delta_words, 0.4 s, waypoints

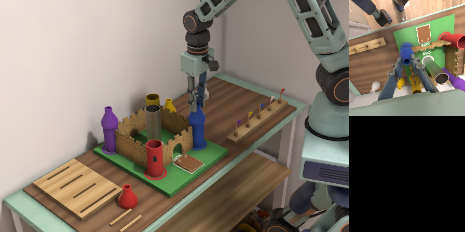R 57 796 1329, -1 100 1, -66 0 -75, 28. Base. Camera 986, -1 54 84, 100 2 0

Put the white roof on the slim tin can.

R up 10 cw 1 open 15
